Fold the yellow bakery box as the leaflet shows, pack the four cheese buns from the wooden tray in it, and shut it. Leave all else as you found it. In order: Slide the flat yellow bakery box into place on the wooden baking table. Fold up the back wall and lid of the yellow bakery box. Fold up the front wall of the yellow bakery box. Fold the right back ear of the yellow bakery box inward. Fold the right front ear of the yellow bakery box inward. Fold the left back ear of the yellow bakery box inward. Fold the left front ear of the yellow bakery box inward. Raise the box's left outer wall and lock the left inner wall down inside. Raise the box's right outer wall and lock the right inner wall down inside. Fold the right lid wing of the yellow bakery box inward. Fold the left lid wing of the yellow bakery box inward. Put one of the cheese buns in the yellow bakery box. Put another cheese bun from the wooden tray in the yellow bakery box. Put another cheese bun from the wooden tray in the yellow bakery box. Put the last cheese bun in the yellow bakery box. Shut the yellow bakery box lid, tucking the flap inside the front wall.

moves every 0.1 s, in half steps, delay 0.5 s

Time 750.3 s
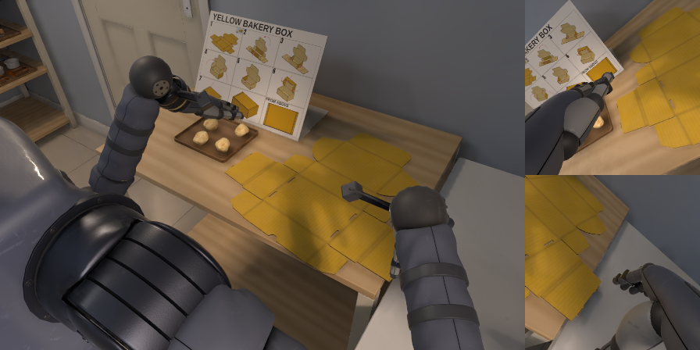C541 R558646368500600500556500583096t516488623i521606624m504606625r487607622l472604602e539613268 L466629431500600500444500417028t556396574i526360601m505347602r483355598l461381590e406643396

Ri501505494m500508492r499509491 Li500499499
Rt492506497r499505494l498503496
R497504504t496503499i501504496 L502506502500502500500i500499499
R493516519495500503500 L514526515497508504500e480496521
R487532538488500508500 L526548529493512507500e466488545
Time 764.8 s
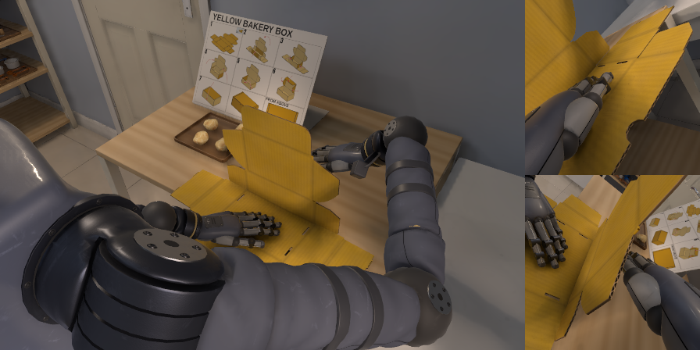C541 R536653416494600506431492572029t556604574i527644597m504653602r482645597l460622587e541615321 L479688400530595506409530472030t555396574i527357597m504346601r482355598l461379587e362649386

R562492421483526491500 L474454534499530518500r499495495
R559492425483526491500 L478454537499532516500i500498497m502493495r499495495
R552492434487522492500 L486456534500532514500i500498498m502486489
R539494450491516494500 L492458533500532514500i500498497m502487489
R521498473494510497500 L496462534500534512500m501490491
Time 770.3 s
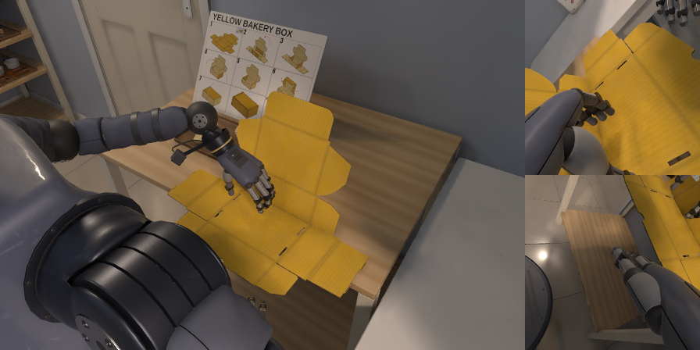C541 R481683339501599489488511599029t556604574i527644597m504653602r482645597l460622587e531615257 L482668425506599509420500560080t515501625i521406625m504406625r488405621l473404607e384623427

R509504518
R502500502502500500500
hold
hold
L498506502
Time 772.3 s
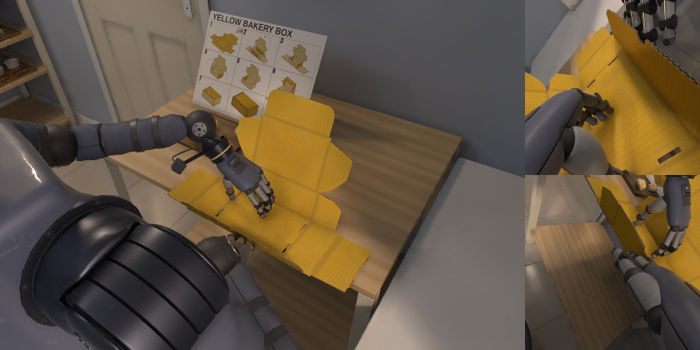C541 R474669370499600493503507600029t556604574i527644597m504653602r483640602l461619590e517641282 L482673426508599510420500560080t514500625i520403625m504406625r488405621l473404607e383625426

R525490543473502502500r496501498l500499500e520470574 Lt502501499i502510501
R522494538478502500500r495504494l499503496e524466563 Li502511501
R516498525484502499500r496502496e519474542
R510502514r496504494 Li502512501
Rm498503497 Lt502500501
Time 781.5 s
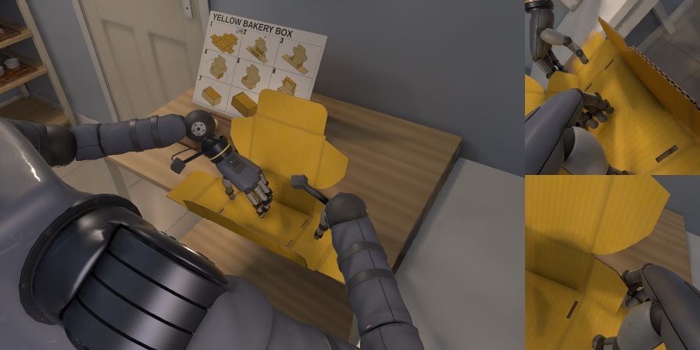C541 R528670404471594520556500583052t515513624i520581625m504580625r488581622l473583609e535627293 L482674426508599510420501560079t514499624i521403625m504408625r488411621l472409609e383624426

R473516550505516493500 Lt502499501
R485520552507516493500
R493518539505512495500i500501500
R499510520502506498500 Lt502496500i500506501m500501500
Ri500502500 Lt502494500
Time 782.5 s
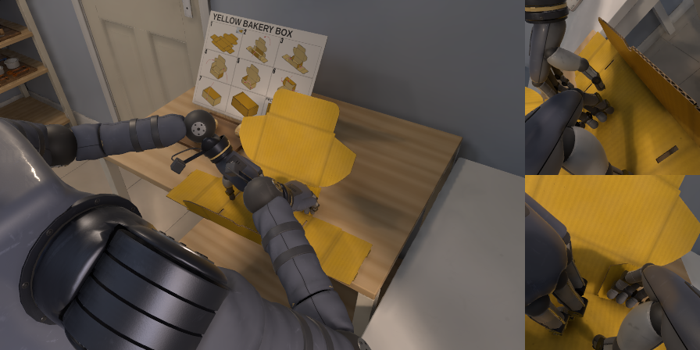C541 R507671416495598520569489571051t515513624i521578625m504580625r488581622l473583609e521639313 L482674426508599510420501560079t513499625i521403625m504408625r488411621l472409609e383625426

Li500504501
Li500505501
R504504503i500503501
Ri500503501 Lt502500500i500504500
hold
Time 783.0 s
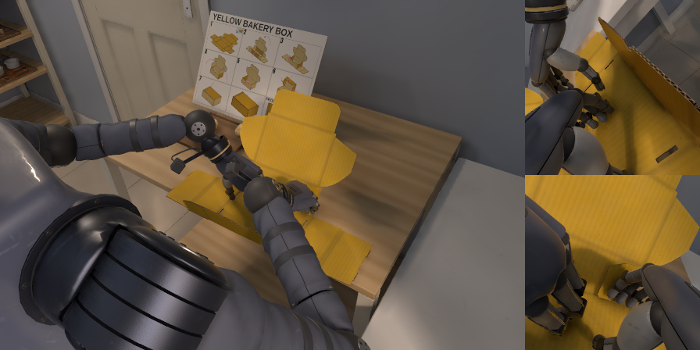C541 R508671415495598520569489571051t515513624i521579625m504580625r488581622l473583609e521639313 L482674426508599510420501560079t513499625i521403625m504408625r488411621l472409609e383625426

Ri500503500
Lt502500501
hold
R506498491498496502500i499503500 Li500503501
R510486465493486505500 Lt502501500
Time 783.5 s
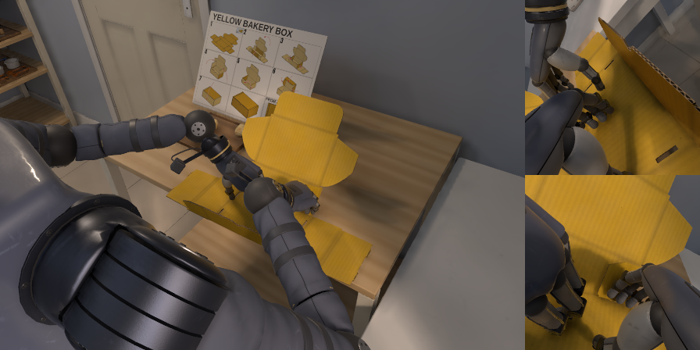C541 R508671415495598520569489571052t515513624i521580626m504580625r488581622l473583609e521639312 L482674426509599510420501560080t513500624i521403625m504407625r488411621l472409609e383625426

R525480447490480509500
R550484444488476510500e563452440 Lt502499500i500504501
R571492443492476509500t500502500r500498500l500498500e565442428
R579500440501478508500t500508500i500496500m500498500e555438412 Lt502500500
R564506432507480507500t500501500i501500500m500499500l500499500
R540510420510486500500t500507500i500496500m500497500 Li500503501
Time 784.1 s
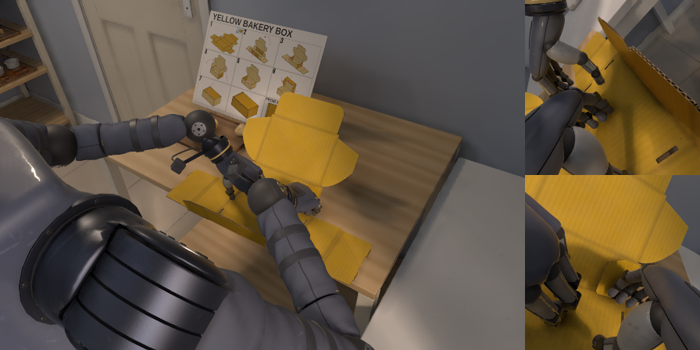C541 R508671413494598519567490573053t515513624i521582626m504580625r488581622l473583609e524637309 L482674426508599510420500560080t513500625i521403624m504408625r488411621l472409609e383625426

R507516412510494491500t500497500i500498500m500499500
R472522412505504481500 Lt502500500
R452524415504512476500m500501500
R445524418504514474500
R440526433502514474500 Lt502501500
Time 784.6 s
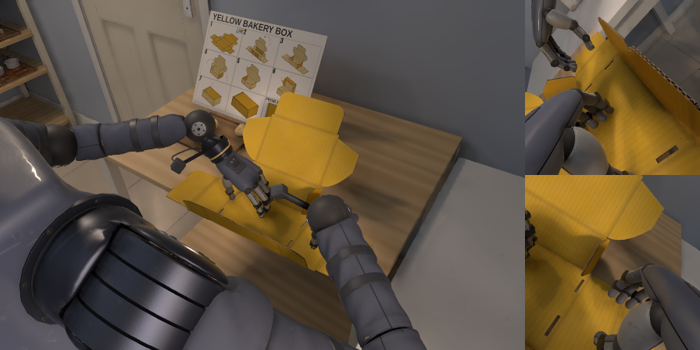C541 R524668395483598512551498586048t515517624i521581626m504579625r488579622l473581609e539622287 L482674426508599510420501560080t513500624i521403625m504407625r488411621l472409609e383624426

R432528460502512478500e435552475
R432524493502508486500e437562501
R443518525501504494500e447564525
R462514532
hold
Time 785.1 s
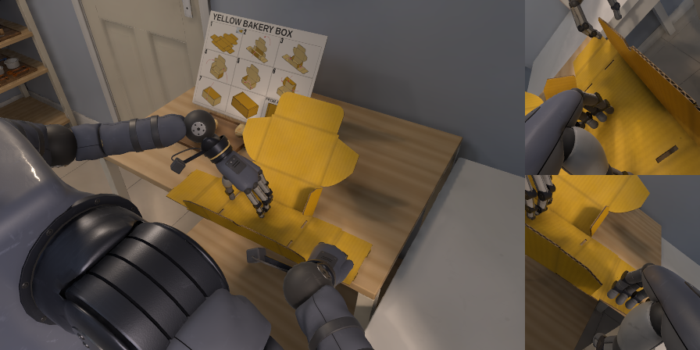C541 R520672371498598519550485585048t515515624i521579626m504578625r488579622l472581609e532618263 L482674426509599510420501560080t513500624i521403625m504407625r488411621l472409609e383625426

R499502506
hold
hold
hold
hold
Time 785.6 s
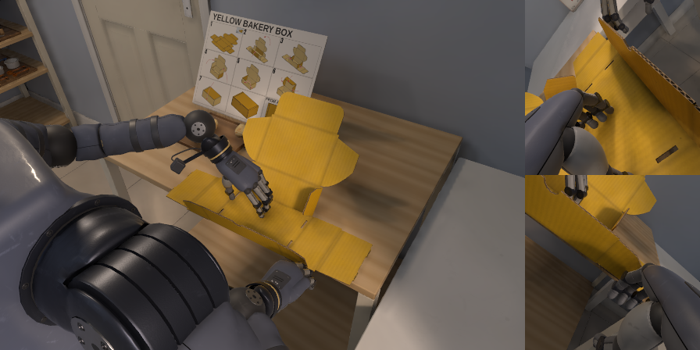C541 R503678367513597521553475581049t515515624i521579626m504579625r488579622l472581609e517633263 L482674426509599510420501560080t513500624i521403625m504407625r488411621l472409609e383625426

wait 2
R519492521
R536484541
R540482551498500502500
R537482559495500503500
R523480565497500506500
R507480568498498510500e509514564
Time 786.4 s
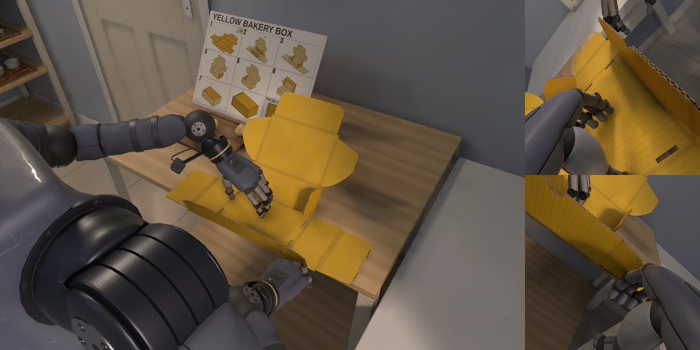C541 R502678367513597521553476581049t515515624i521579626m504579625r488579622l472581609e517633264 L482674426509599510420501560080t513500624i521403625m504407625r488411621l472409609e383625426

R483482564500498512500e502516561
R466486555502498512500t500504500i501495500m500496500r500496500l500496500
R460494542502498511500t500505500m500495500r500495500
R465498529501498506500t500505500i500494500m500495500r500495500l500496500
R472500520t500504500i500494500m500495500r500494500l500495500
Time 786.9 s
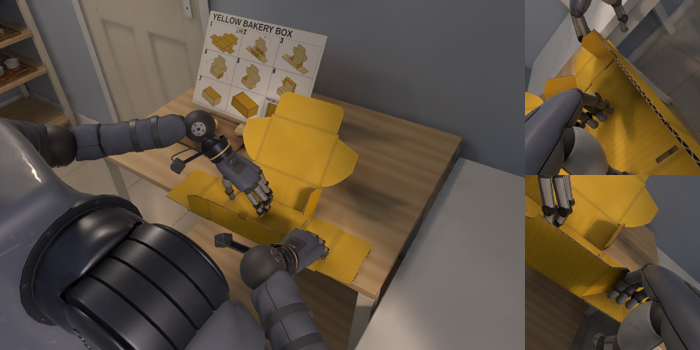C541 R511673381511598519554478581048t515515624i521578626m504579625r488579622l472581609e521636276 L482674426509599510420501560080t513500624i521403625m504407625r488411621l472409609e383625426

R478502512t500508500i500499500m500495500r500494500
R481504507t500504500m500495500r500494500l500495500
R483504505t500499500m500495500r500494500l500495500
R483504503m500495500r500494500l500495500
R486504502m500495500l500495500
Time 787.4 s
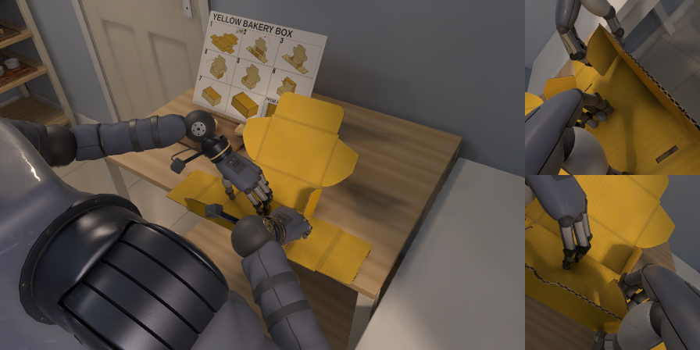C541 R501669394501598520554482582038t515520624i521572626m504573625r488574622l472577609e518641289 L482674426509599510420501560080t513500624i521403625m504407625r488411621l472409609e383625426

Rt500503500i500497500m500501500r500499500l500496500
Rt501508499i500495499m500501500
R502502502t501510498i500494498m500500499
Rt501511497i500494498m500498499
Rt500507498i500496499
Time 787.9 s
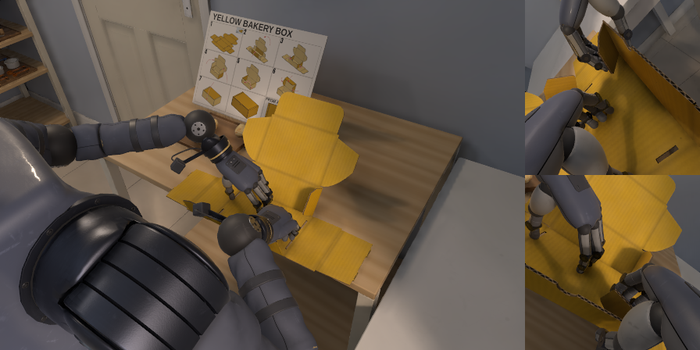C541 R496669395501598520554482582033t515522624i521572626m504566625r488565622l472569609e514644292 L482674426509599510420501560080t513500624i521403625m504407625r488411621l472409609e383625426

Rt500505499i500497500m500498500r500498500l500499500
Rl500498500
Ri500497500
Rt500505500m500499500r500498500l500498500
Rt500506499i500497500m500498500
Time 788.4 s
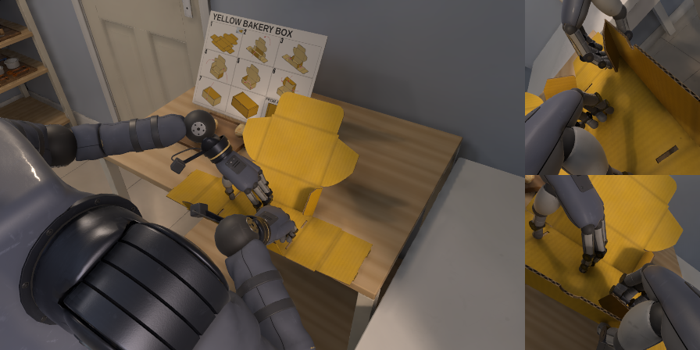C541 R495670395501598520554483582023t516529623i521567624m504565624r488564622l472565609e514644292 L482674426509599510420501560080t513500624i521403625m504407625r488411621l472409609e383625426

R501502504t500507499i500497500r500498500l500498500
Ri500496500m500497500r500498500
Rt500506499i500496499r500498500l500498500
Ri500496499m500498500r500497500l500498500
R504502503t500503499i500498499r500498500
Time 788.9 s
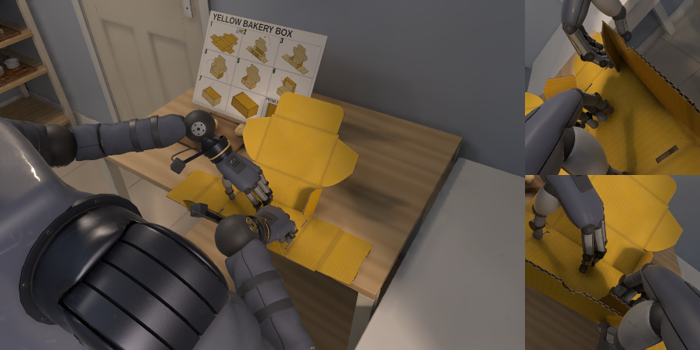C541 R495669395501598520554482582019t516530623i521565625m504563624r488562622l472563609e514644292 L482674426509599510420501560080t513500624i521403625m504407625r488411621l472409609e383625426

R513500504t500501500i500501500m500501500r500501500l500501500
R523500506t500499500
R528502505t499499500i500503501m500503500r500504500l500503500
R528502501t499502499i500501500m500501500r500501500l500501500
R527502496t499502499i500501500m500502500r500502500l500502500
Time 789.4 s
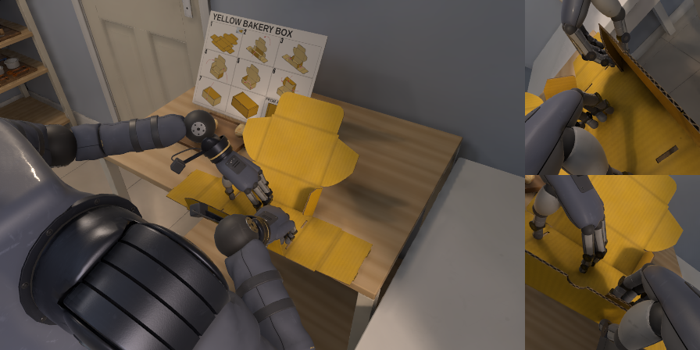C541 R495669395501598520554482582012t515533623i521562625m504559624r488558622l472560609e513644292 L482674426509599510420501560080t513500624i521403625m504407625r488411621l472409609e383625426

R528502493t499501499i500503500m500504500r500504500l500504500
R533504485498500498500t499491499i500513500m500514500r500512500l499516500e524482480
R538500480t499497500i500506500m500506501r500509500l500508500e528478476
R529470483498500498500t499492500i500506500m500508501r500510500l501509500e527480486
R514436488t499496500i500501500e524482502 L493522503t502498501i501504501
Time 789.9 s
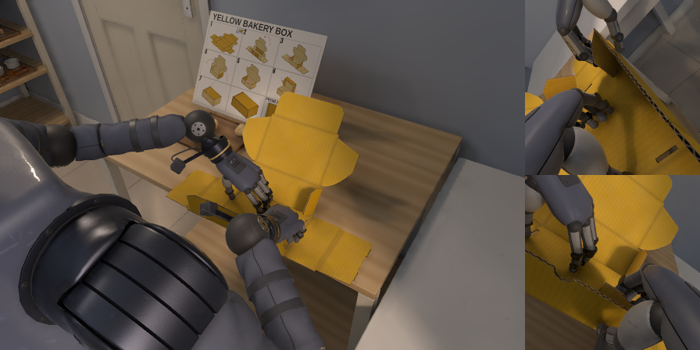C541 R500669395501598520554483582020t516528624i521565625m504561624r488561622l472562609e516643291 L482674426509599510420501560080t513500624i520403625m504407625r488411621l472409609e383625426

R507426497498492498500t500498500i500501500e530478513 L491496505499494504500t502493501i500507501m500501500
R501432504497480495500 L487462504497488506500
R498458510497472495500 L483424495498490502500t501494500i500506500m500503500r500499500
R494482513497468495500 L472406487498494500500t500494500i500504500m500504500r500503500l500503501
R493496515497466495500 L461422493496486501500t500500499i501500499r500504500l500504501
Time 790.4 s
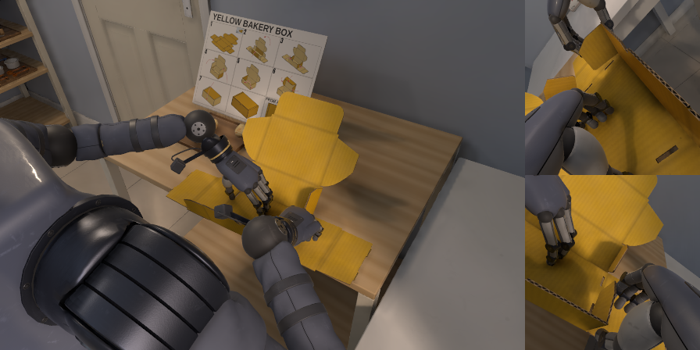C541 R508664390503598520554482582039t515520624i521575625m504572625r487573622l472575610e522638286 L482674426509599510420501560080t513500624i520403625m504407625r488411621l472409609e383625426

R493500519497464495500 L456450507489474502500t500497500i500507500m500505500r500505500l500505500
R492502521497464495500 L459476517487466504500t500497500i500504500m500505500r500505500l500504500
R493500519497464493500 L460490522487466504500t500496500i500505500m500505500r500504500l500504500e453488500
R493500517497464493500 L462496520488466502500t500497500i500504500m500505500r500503500
R493500517497466495500 L464498520488466502500t500493500i500504500m500502500
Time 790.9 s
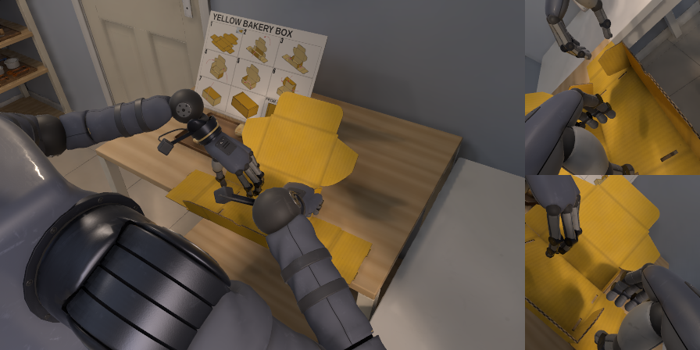C541 R507652392502598518533483593041t515519624i521575625m504575626r487575622l472577610e531632290 L476657425506599508415501553065t515491625i521412626m504411625r488413621l472411609e378620429

R493500517497466495500 L464500520487466504500t501480497i500510499m500505499
R495500519497464495500 L464500522488466502500t500497500i500503500m500502500
R493500519497464495500 L468502523488466502500t500507500i500498500m500501500
R491500519497466495500 L473502526488466502500
R491500517497466495500 L479502529488466500500
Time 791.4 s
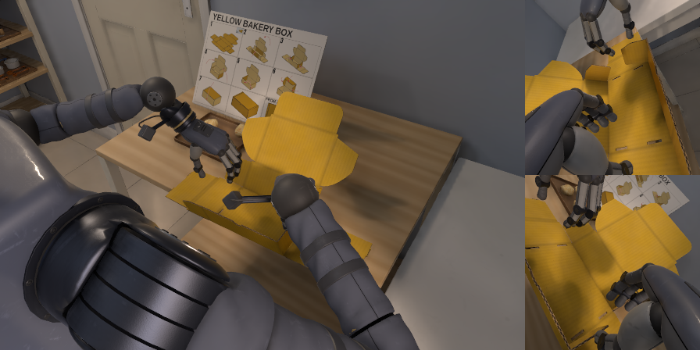C541 R505652397503599515498485599041t515519624i521575625m504575626r487575622l472577610e537625294 L465652429503600498403503523054t515487625i521418626m504418625r488419621l473417610e364617429

R493500517497464495500 L482506532488466498500
R493500519497464495500 L488508533488466498500
R493500519497464495500 L494510535488466498500
R493500517497466493500 L502514539490466496500
R491500517497466493500 L508516538491464494500
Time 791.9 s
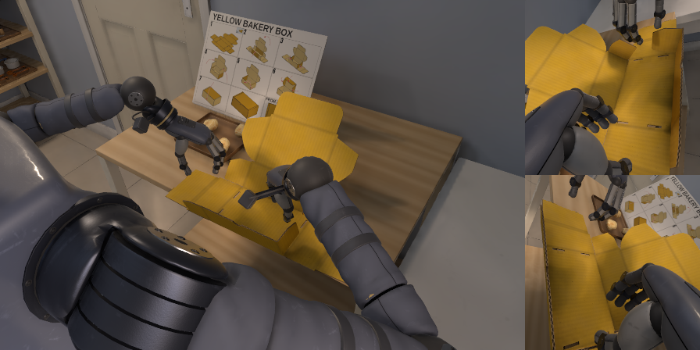C541 R503652402503599512465489593041t515519624i521575625m504575626r487575622l472577610e541620301 L456652436504599486401502490050t515486624i521420625m504420625r488419621l473417610e354615427

R491500517497464495500 L511516540491464492500
R493498519497466495500 L513516543491466492500
R493500515497470495500 L513516543491466494500
R494500511497476495500 L513518543491466494500
R497500506498488498500 L515518541491466492500
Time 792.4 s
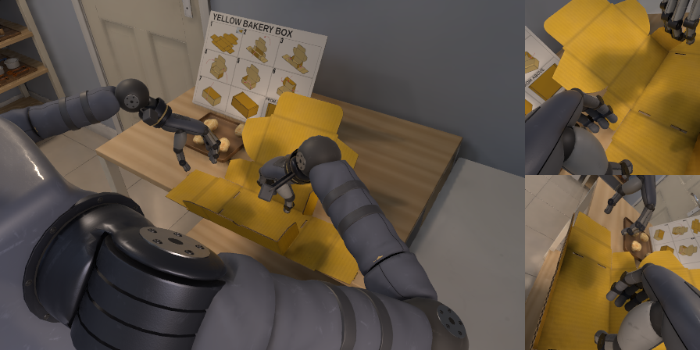C541 R501652407504599510435495576041t515519624i521575625m504575626r487575622l472577610e543616310 L455655445513597478410502457052t515487624i521420625m504420625r488419621l473417610e350616424

L516516539491466492500
L512514535493470495500
L509510528494478497500
L506506515496488497500
L501502504
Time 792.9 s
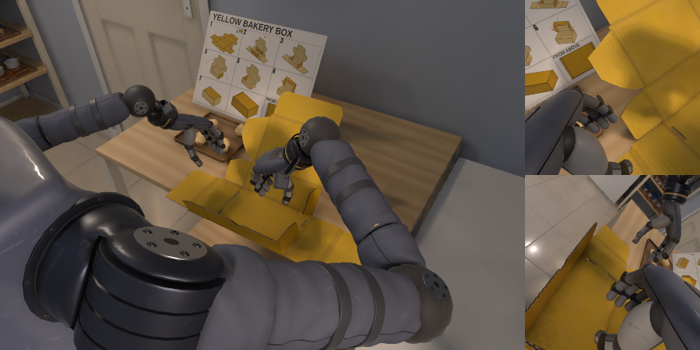C541 R499652411506599508417500555041t515519624i521575625m504575626r487575622l472577610e542614321 L459659457527593475429502430052t515487624i521420625m504420625r488419621l473417610e353621422

R500500500
hold
hold
hold
R498498498
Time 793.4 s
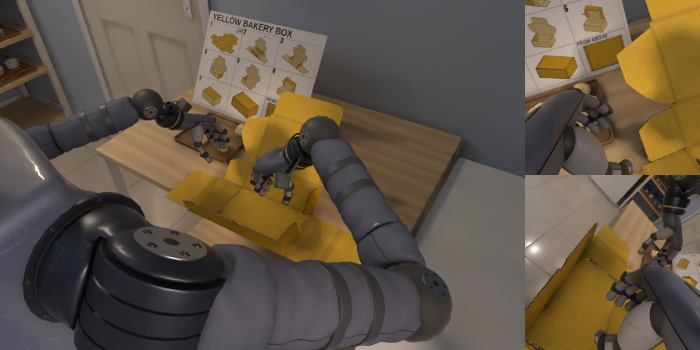C541 R499652411506599508417500555041t515519624i521575625m504575626r487575622l472577610e541614322 L462662464536590476445500417052t515487624i521420625m504420625r488419621l473417610e358625421

hold
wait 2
R495522503
R493544507500498500500
R492554509
R494558509
